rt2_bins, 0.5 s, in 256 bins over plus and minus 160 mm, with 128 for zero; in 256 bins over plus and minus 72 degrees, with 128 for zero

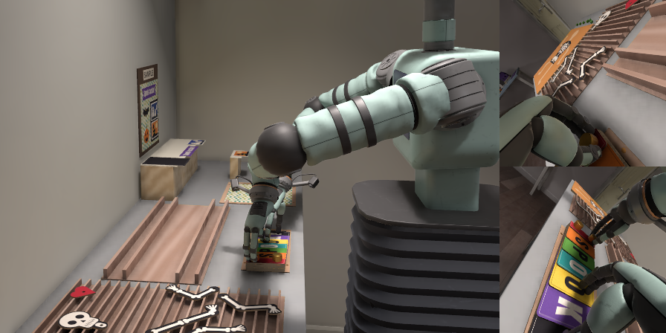R 365 -59 16, 3 6 -100, 40 92 7, 62, tips 13 2 104, 20 75 105, 6 77 105. L 397 110 32, -1 -1 -100, -10 -99 1, 15, tips 14 -26 104, 20 -52 106, 6 -54 106. Base. Camera 317 1202 505, 8 -97 -25, -100 -9 2

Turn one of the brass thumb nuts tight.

0 128 128 128 128 128 128 111 128 129 128 128 128 129 128 127 128 129 127 129 128 128 173 169 128 133 128 128 121 128 128 122 128 128 128 128
